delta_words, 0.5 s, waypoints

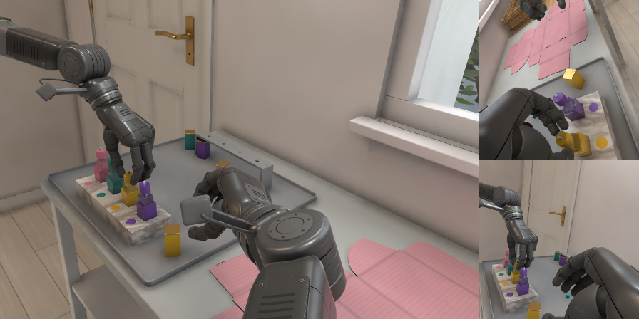R -40 314 460, -54 70 47, 10 -50 86, 36, tips 15 21 124, 21 72 125, 4 72 125, -12 73 122, -28 75 109. L -194 375 672, 0 100 0, -87 0 49, 22, tips 15 -28 124, 24 -65 125, 6 -66 125, -10 -40 61, -22 -40 55. Base. Camera 472, 2 44 90, 100 -5 0

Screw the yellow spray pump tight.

R right 0 open 1t500500500i500500500m500500500r500500500l500500500 L near 2 ccw 44 open 1t500500500i500499501r500500503l501501504 B500500500
